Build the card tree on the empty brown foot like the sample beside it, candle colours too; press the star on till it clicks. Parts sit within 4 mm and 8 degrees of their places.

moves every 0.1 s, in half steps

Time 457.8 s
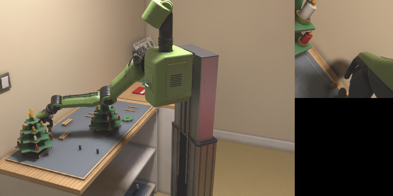C523 R349726675500596529403493524013t518527607i517567608m506544574r490540566e446672661

R491516505497506490500
R494514503497506490500
R496508499
hold
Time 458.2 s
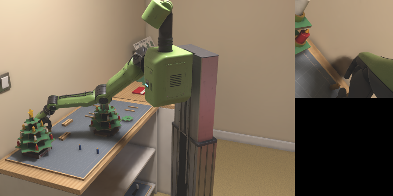C523 R348729676507596526404499527013t518527607i517567608m506544574r490540566e441669657

R500500500500500500500
hold
hold
R500508500
R500518500500498500500
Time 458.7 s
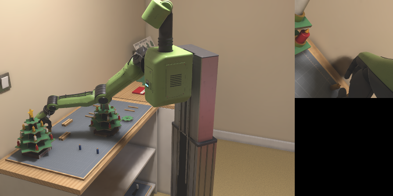C523 R347729676507596526404499527013t518527607i517567608m506544574r490540566e440668657

R500528500498498500500
R500532502498496500500
R500528502
R500518500
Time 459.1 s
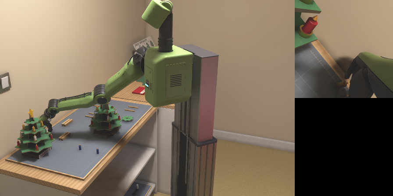C523 R347735676506597525403500525013t518527607i517567608m506544574r490540566e439668655

R500508498
hold
hold
Rt500504500i500496500
Rt500505500i500495500
